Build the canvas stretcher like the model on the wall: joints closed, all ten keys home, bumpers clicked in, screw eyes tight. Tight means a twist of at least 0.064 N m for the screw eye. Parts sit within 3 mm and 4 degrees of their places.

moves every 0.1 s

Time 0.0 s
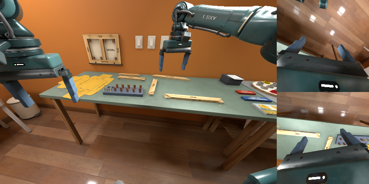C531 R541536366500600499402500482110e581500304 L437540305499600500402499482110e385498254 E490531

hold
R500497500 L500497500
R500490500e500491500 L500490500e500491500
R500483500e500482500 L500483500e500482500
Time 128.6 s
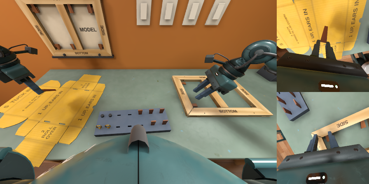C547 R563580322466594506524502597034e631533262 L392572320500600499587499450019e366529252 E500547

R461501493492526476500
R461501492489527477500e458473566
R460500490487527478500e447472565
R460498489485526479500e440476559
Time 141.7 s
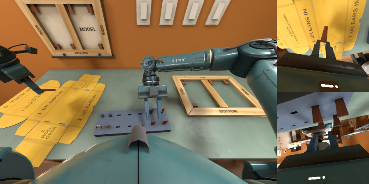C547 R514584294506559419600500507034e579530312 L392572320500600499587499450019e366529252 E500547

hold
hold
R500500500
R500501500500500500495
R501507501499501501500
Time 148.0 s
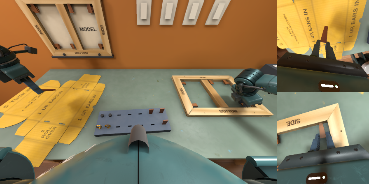C547 R640602324558582498498499400020e632535257 L392572320500600499587499450019e366529252 E500547

R510500499
R510500499
R506500500500499500500
hold
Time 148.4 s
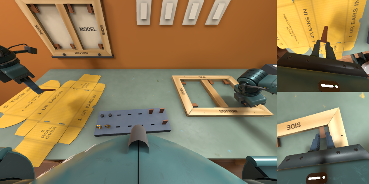C547 R643602324558582498498499400020e632535256 L392572320500600499587499450019e366529252 E500547

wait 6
R500500500500500500490
R500500501500500500510
hold
hold
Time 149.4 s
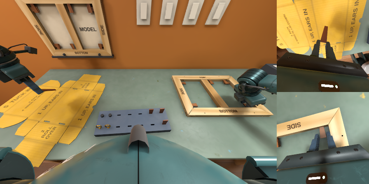C547 R643602324558582498499499400029e632535256 L392572320500600499587499450019e366529252 E500547

hold
hold
R500500499500500500491
hold
hold
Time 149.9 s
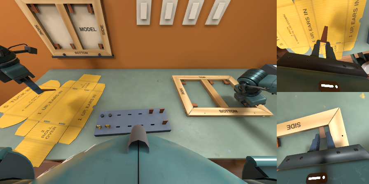C547 R643602324558582498499499400021e632535256 L392572320500600499587499450019e366529252 E500547

hold
hold
hold
R501490500
R500479500
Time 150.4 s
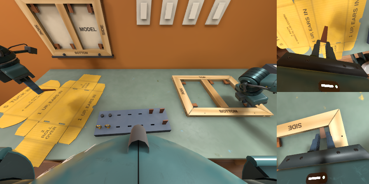C547 R643601324558582498499499400021e632535255 L392572320500600499587499450019e366529252 E500547

R500469500
R497465500500499501500
R486470499500495505500
R471480498499490509513
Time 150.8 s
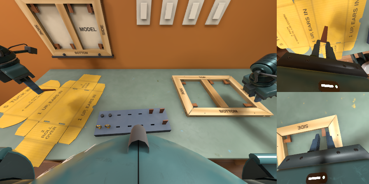C547 R641588324555583500502499400021e633534252 L392572320500600499587499450019e366529252 E500547

R455490498498485514500
R443497498497481517500
R436501497496478520500
R433502495494476521500
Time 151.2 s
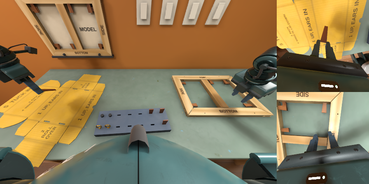C547 R619585322534594508528499404034e633534250 L392572320500600499587499450019e366529252 E500547

R432501494492476520500e497491510
R431500494490476519500
R431499493488476519500
R432500491486476518500
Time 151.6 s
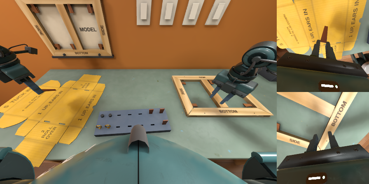C547 R587585319501600499563499422034e632531257 L392572320500600499587499450019e366529252 E500547

R433499491485477517500
R433498491484477516500e481485543
R434498490482477514500
R435497490482477513500
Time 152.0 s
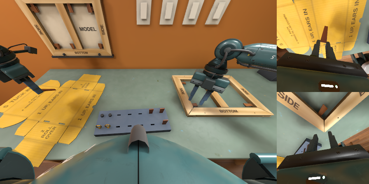C547 R563584315486596477583499444034e624525275 L392572320500600499587499450019e366529252 E500547

R436497489481477511500
R438497489480477509500
R439497489479477507500
R441496490480478506500
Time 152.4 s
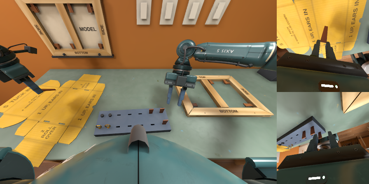C547 R537582311487583446597499475034e605525298 L392571320500600499587499450019e366529252 E500547

R448496491482480504500
R456496492484483502500
R464497494487486501500
R471497496489489500500
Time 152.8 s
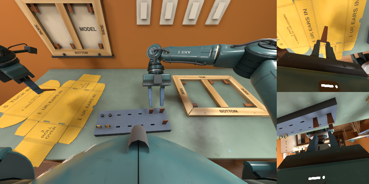C547 R516581307502566425600500503034e582530311 L392571320500600499587499450019e366529252 E500547

R484499498494494500500
R494500499498498500500
hold
hold
hold
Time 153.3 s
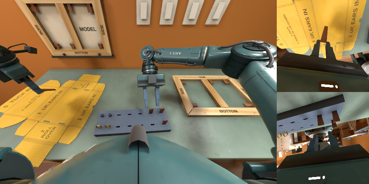C547 R513580307505563422600500507034e575532313 L392571320500600499587499450019e366529252 E500547

R501508500500500500495e500501500
R501516500499500501500e498504501
R501519500e499510501
R501516501e498508501
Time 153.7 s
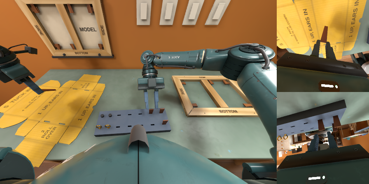C547 R514586307505562422600501507029e575535313 L392572320500600499587499450019e366529252 E500547

R501510500e500504500
R500503500e500501500
Re501502500
R500499500500500500471
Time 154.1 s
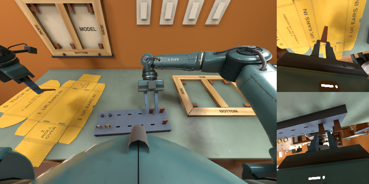C547 R514588307505562422600501507029e575536314 L392572320500600499587499450019e366529252 E500547

R500501500
hold
hold
hold
hold
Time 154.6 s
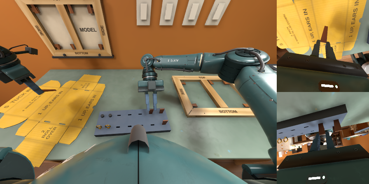C547 R514588307505562422600501507019e575536314 L392572320500600499587499450019e366529252 E500547

R500490500 L514501504502498499500
R500478500 L529503508505496497500
R502468501501498500500 L543504512507495496500
R505464501502495500500 L551505515508493495500
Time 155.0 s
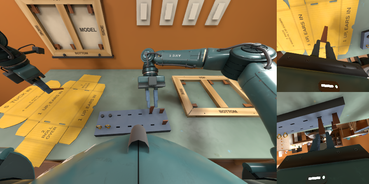C547 R514581307505563422600501508019e576532313 L402573323503600505589500454019e367528255 E500547

R511465504506488501500e498471497 L559506517510492495500
R518470507510481502500e497461494 L565507518511491495500
R524479510513474503500e496455491 L567507519512491495500
R527486512515469505500e499453487 L567506519512491495500
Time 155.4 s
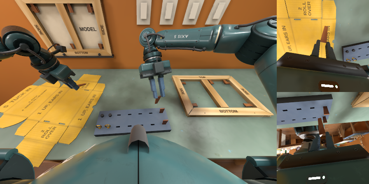C547 R521568310521573435595501532019e575517311 L428575331507598521594500466019e372521267 E500547

R528494513515467507500e504456483 L567506519512491495500
R527498513514466509500e511462480 L566506519512491496500
R526502514513466511500e520475481 L566507519512491496500
R525503514511467512500 L566506519512491497500
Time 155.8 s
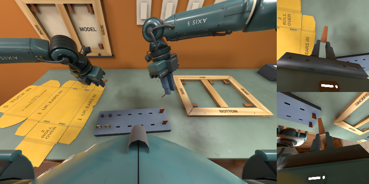C547 R532567315535587466568501573019e580502303 L455578339508592538598500479019e385514285 E500547

R524504514509467514500 L566506519512490497500e557489548
R522504513508467515500 L565506519512491498500e562492544
R522504512506467516500 L561505517512491498500e563497537
R521504511504467516500 L555505516511492499500e561502530
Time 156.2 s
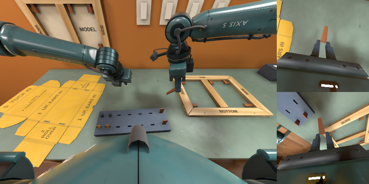C547 R542568321525597492527501596019e597504296 L481580347504584554600500492019e410511304 E500547

R521505510502467516500 L545504514509493499500e551504521
R520504509500467517500 L535502511507495499500e540505514
R520503507498467517500 L519501505e522501506
R521503506496466516500 L506500502502499500500e508500502
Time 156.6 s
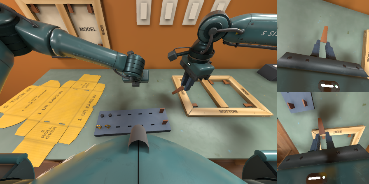C547 R551570324501600500479501598019e614514285 L496582351500578562600500500019e427512310 E500547

R521503506494466515500
R521503505492466515500 L500500500
R522503504490466514500
R523503503488466512500
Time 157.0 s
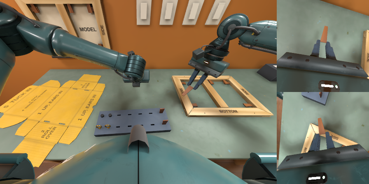C547 R560571327482597485436500577019e621522280 L496582351500578563600499500019e427512310 E500547

R523502503487466510500
R524503503486466509500e489503516
R526505502485467508500
R526509502484467506500e482502522
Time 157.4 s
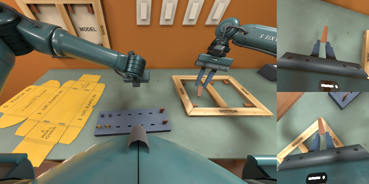C547 R569572328481590461410500544019e617525286 L496582351500578563600500500019e427512310 E500547

R525518503484469504500e478499524
R523525503486473502500e477499524
R516528502492482500500e485503515
R507526501497491500500
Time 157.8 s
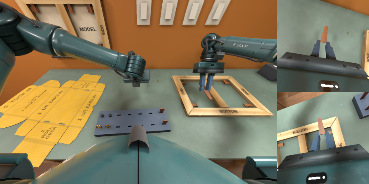C547 R579582329498578437400500502019e609525295 L496582351500578563600500500019e427512310 E500547

R502516501
hold
hold
hold
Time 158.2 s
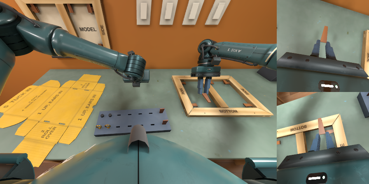C547 R580586329500578437400500500019e608527296 L496582351500578563600500500019e427512310 E500547

hold
hold
B500497500
B501493500
B501488500
